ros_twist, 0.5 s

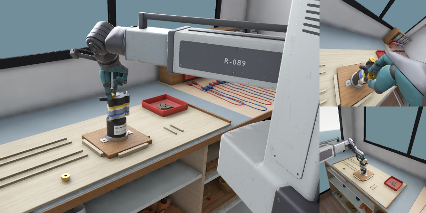R 596 349 200, 0 0 -100, 89 -46 0, 15, tips 11 32 121, 24 60 122, 7 65 122, -8 28 65, -17 31 56. Base. Camera -399 533 572, 87 -31 -38, -32 -95 3

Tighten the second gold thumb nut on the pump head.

twist: {linear: {x: 0.002, y: -0.002, z: 0.000}, angular: {x: 0.00, y: -0.01, z: -1.63}}
gripper: {position: 0.001}
thumb: {thumb_x: 0.004, thumb_y: 0.007, thumb_z: -0.004}
index: {index_x: -0.001, index_y: -0.003, index_z: -0.002}
middle: {middle_x: 0.001, middle_y: 0.000, middle_z: 0.000}
ring: {ring_x: 0.000, ring_y: 0.000, ring_z: 0.000}
little: {little_x: 0.000, little_y: 0.000, little_z: 0.000}
cmd_vel: {linear: {x: 0.000, y: 0.000}, angular: {z: 0.000}}
